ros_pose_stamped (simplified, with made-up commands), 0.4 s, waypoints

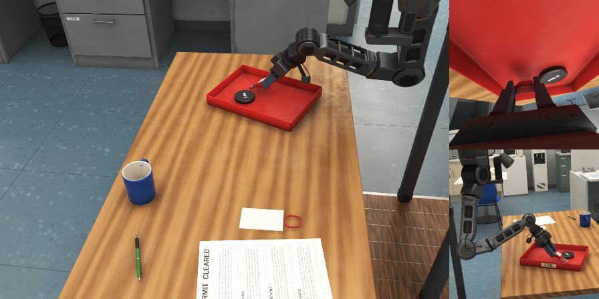R 689 -147 54, 54 -24 -81, 42 91 1, 38. Camera 615 1210 872, 14 -76 -64, -99 -14 -4
pose: {position: {x: 0.6891, y: -0.1472, z: 0.0539}, orientation: {x: 0.206, y: 0.928, z: -0.061, w: 0.303}}
gripper: {position: 0.0380}

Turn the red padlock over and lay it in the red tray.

pose: {position: {x: 0.6785, y: -0.1437, z: 0.0339}, orientation: {x: 0.213, y: 0.967, z: -0.026, w: 0.136}}
gripper: {position: 0.0358}
